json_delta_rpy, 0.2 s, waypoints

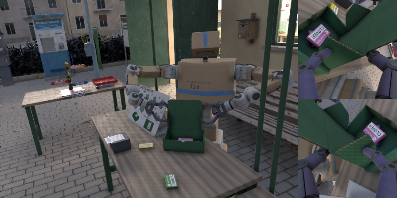R 418 -175 234, -18 87 -46, 65 -25 -72, 62, tips 0 -39 146, 0 39 147. L 395 42 234, 1 -89 -45, -57 -38 73, 63, tips 0 39 146, 0 -40 147. Base. Camera 1660 246 800, -87 -38 -33, -37 92 -8

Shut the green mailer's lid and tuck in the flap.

{"right": {"position": {"x": 22.3, "y": 4.5, "z": -11.0}, "rotation": {"roll": 0.5, "pitch": 12.3, "yaw": -5.5}, "grip": 0.48, "thumb": {"thumb_x": 0.0, "thumb_y": 0.1, "thumb_z": 0.0}, "index": {"index_x": 0.0, "index_y": -1.1, "index_z": 0.1}}, "left": {"position": {"x": 22.5, "y": 3.0, "z": -11.9}, "rotation": {"roll": -3.3, "pitch": 12.4, "yaw": 6.2}, "grip": 0.49, "thumb": {"thumb_x": 0.0, "thumb_y": -0.1, "thumb_z": 0.1}, "index": {"index_x": 0.0, "index_y": 0.7, "index_z": 0.2}}}
